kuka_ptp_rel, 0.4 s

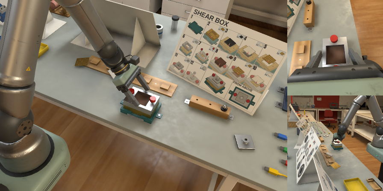R joints 3 27 -8 129 -68 39 -39, 424 -206 81, 1 -64 -76, -100 -1 0, 80. Torso joints 529. Base. Camera -204 -481 802, 63 27 -73, 43 -90 5

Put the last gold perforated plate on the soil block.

PTP_REL {A1 0.27, A2 -2.40, A3 0.77, A4 -0.36, A5 2.67, A6 1.67, A7 -3.47}
